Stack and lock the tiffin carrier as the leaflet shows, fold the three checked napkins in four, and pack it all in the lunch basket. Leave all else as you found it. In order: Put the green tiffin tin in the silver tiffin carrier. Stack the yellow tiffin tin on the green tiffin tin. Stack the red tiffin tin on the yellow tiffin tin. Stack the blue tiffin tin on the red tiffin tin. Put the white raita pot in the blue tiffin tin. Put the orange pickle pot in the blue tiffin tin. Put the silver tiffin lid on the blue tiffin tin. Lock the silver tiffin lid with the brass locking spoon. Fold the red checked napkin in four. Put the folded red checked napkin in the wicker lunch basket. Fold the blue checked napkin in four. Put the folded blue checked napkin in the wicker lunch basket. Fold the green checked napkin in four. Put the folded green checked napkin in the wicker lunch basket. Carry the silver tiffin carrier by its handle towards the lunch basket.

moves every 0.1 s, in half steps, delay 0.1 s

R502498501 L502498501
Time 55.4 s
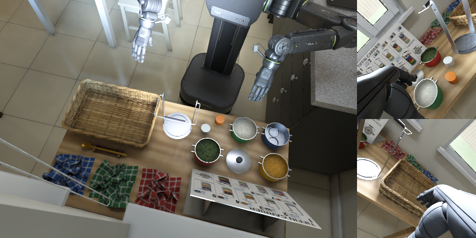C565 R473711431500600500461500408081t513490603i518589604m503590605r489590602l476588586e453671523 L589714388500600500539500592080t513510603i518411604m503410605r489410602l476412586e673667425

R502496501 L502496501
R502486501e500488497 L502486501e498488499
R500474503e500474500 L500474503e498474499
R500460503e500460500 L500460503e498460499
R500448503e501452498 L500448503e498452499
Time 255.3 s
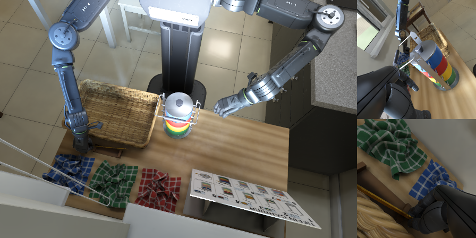C565 R412760337505597525479525406000t512532605i520542605m505543605r492533550l482533545e406667408 L551705356500600500599500513025t513487605i513434605m506463562r492466556l482467550e625642407

Rt503513495i499497498r500501498l500501499
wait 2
Rt504523490i498492496m499491495r499502500l500501500
Rt506534482i496487493m499486492
Rt507538477i495484491m498484490
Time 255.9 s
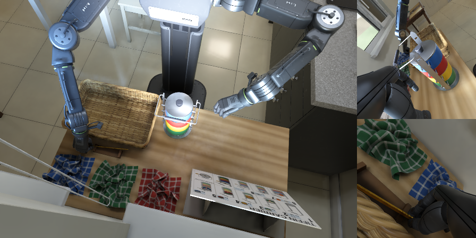C565 R412760337505597525479525406000t512532605i520542605m505543605r492535548l482534544e406667408 L551705356500600500599500513025t513487605i513434605m506463562r492466556l482467550e625642407

Rm499483489r500501499l500501499
R500496503i495482490
R499492502i495481490m498482489
R500486500
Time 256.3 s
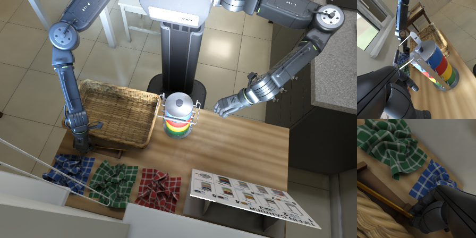C565 R412760337505597525479525406000t512535604i520543606m505544605r491536547l482535543e405667408 L551705356500600500599500513025t513487605i513434605m506463562r492466556l482467550e625642407

R500482500
R500478500500504500500
R498478499500506500500
R498476496500512500500
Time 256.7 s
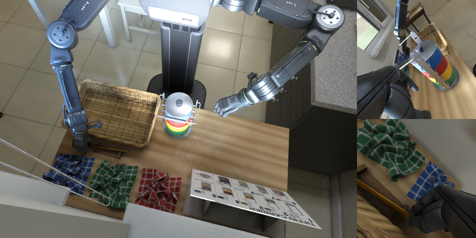C565 R412758337505597524478525406000t512535604i520543606m505543605r491536547l482535543e404665408 L551705356500600500599500513025t513487605i513434605m506463562r492466556l482467550e625642407

R497476495500516500500e502482491
R497474495500518500500
R500472497500518500500
R504458498504512498500
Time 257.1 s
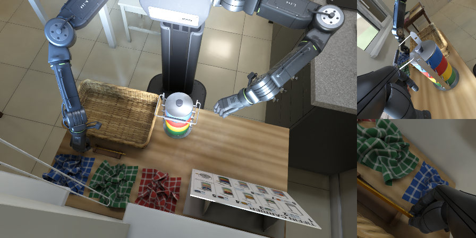C565 R411754335507597524470525408000t512535604i520543606m505543605r491536547l482535543e404662408 L551705356500600500599500513025t513487605i513434605m506463562r492466556l482467550e625642407

R510442501510508495500
R514428502514504493500
R516422503516502493500
R517418504518500494500
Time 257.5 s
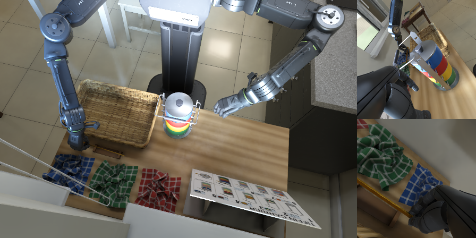C565 R413744335511595528465531411000t512535604i520544606m505543605r491536547l482535543e402656408 L551705356500600500599500513025t513487605i513434605m506463562r492466556l482467550e625642407

R517420504516498493500
R515430504515498494500e503464490
R512446505512500495500
R507466504
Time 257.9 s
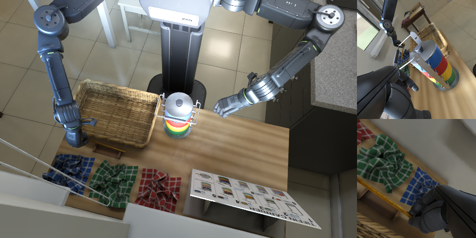C565 R416732336514592536466539414000t512535604i520544606m505543605r491536547l482535543e401651407 L551705356500600500599500513025t513487605i513434605m506463562r492466556l482467550e625642407

hold
hold
hold
hold
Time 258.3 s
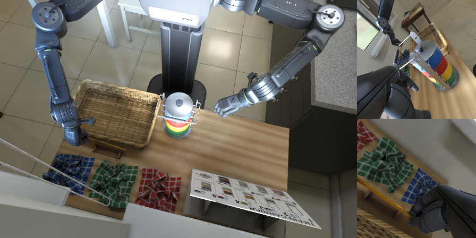C565 R417728336515591539467542416000t512535604i520544606m505543605r491536547l482535543e401648407 L551705356500600500599500513025t513487605i513434605m506463562r492466556l482467550e625642407

R500498503
R500492503e503496497 L500500503e497494495
R500484503e503488497 Le496486492
R500476503e503480497 Le495478490
R499468502e503474500 Le493472486
R499462502e504466498 Le492468485
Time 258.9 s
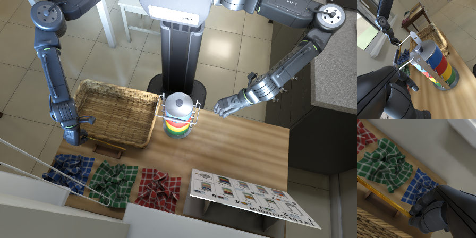C565 R417726336515591539467542416000t512535604i520544606m505543605r491536547l482535543e401646407 L551705356500600500599500513025t513487605i513434605m506463562r492466556l482467550e625640406

R499456502e504458498 Le491462482
R500454503t508535478i494480489e504454498 Le489460483
R500450503e503452497 Le487458481
R500448503e501452498 Le487460481
